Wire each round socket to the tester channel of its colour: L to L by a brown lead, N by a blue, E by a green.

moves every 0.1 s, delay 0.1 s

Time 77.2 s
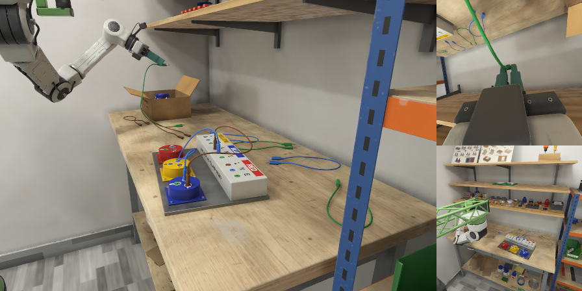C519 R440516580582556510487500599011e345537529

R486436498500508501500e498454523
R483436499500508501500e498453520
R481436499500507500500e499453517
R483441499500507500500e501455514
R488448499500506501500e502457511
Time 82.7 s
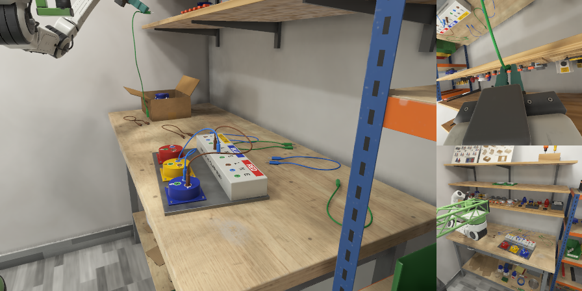C519 R428468579581558494507500600011e345497544

hold
hold
hold
hold
hold
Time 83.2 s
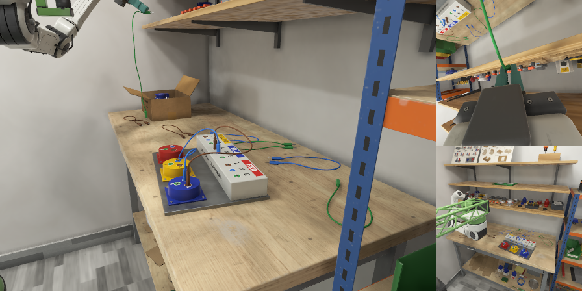C519 R428468579581558494507500600011e345497544

hold
hold
hold
hold
hold
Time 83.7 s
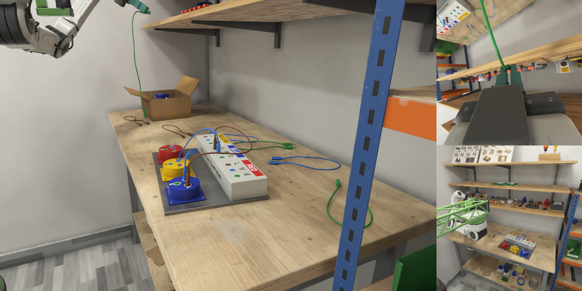C519 R428468579581558494507500600011e345497544

hold
hold
hold
hold
hold
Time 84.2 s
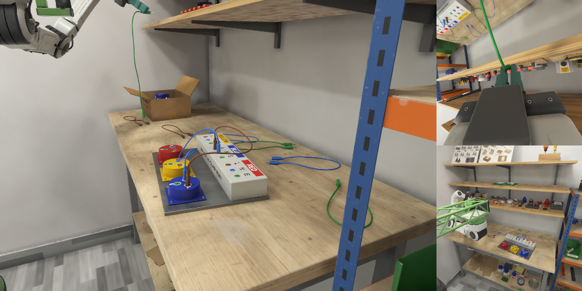C519 R428468579581558494507500600011e345497544

hold
hold
hold
hold
hold
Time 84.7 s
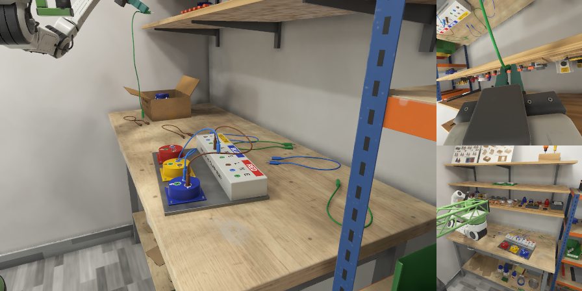C519 R428468579581558494507500600011e345497544

hold
hold
hold
hold
hold
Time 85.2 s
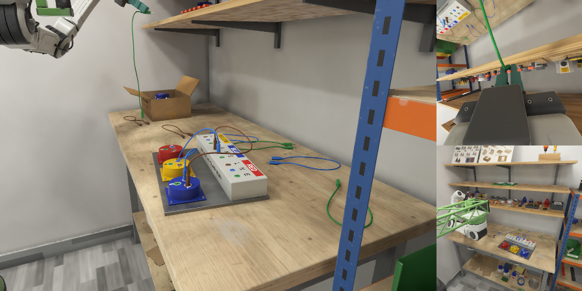C519 R428468579581558494507500600011e345497544

R501505493500504502500
R501512484501509505500
R503523472502516509500
R503532462503523512500e499499500
R502539456505529514500e489490499
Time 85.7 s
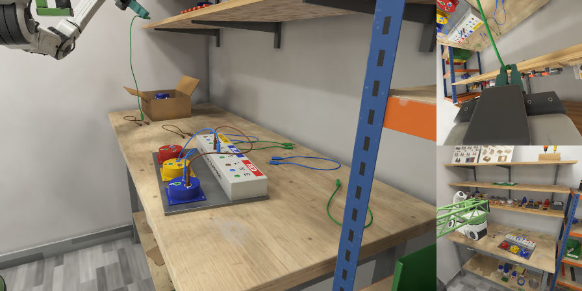C519 R429475570573565482524500597011e346498544

R499542455507531515500e485481499
R499543457508532515500e491479500
R498544461510533514500e497479501
R498545466512533512500e505488502
R499544470513532510500e515504503
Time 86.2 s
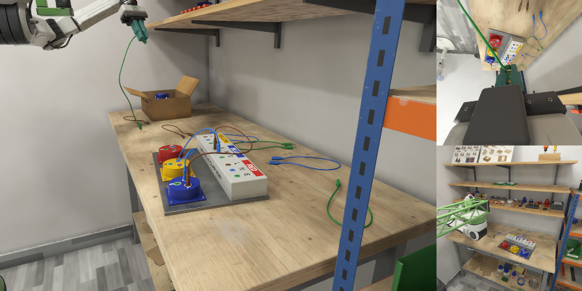C519 R429498548536585462574500568011e342490544

R501543474514532509500e521508504
R503543478516532507500e522511503
R506542481517532505500e522512502
R511542483517532503500e521511501
R515541483517532501500e521508501
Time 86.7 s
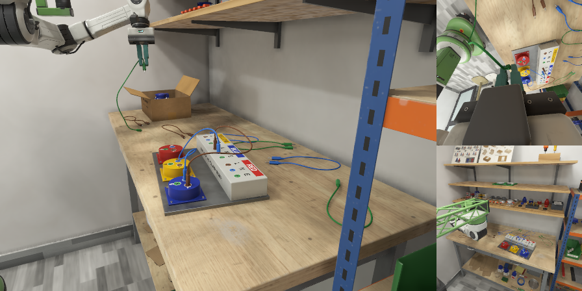C519 R431522536504597477599499514011e351495545

R519538482516531499500e520506501
R525532476515528497500
R531525469514526496500
R536519461512524495500
R539513455511522495500e547497497
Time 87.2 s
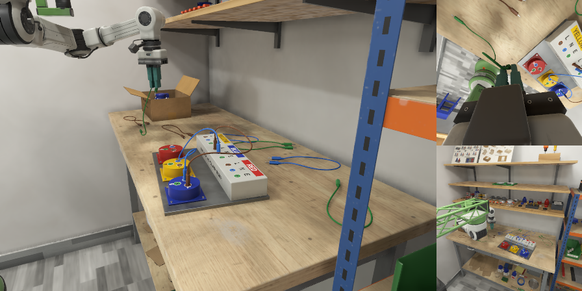C519 R444539523502600505592500461011e365498546

R541509452510520494500e551495494
R542508450509519493500e553497490
R542509450508519492500e554498485
R542509449507519492500e552491484
R542507449507519492500e551491481
